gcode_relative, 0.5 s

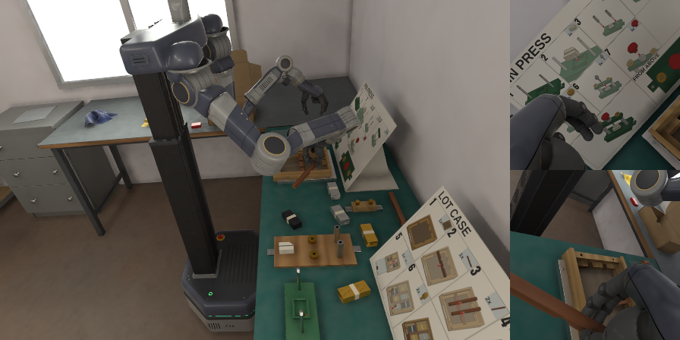R 430 -100 111, 1 8 -100, -77 63 4, 9, tips 14 33 124, 24 57 126, 6 58 125, -10 42 56, -22 42 51. L 462 188 181, 4 -1 -100, -96 26 -4, 47, tips 15 -16 124, 24 -78 125, 7 -78 126, -10 -40 66, -22 -39 59. Base. Camera 337 -1097 782, -10 82 -56, 99 5 -12

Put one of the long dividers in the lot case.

T1 G91 G1 X-3.1 Y70.3 Z0.4 A1.7 B-1.5 C-20.3 S0.0
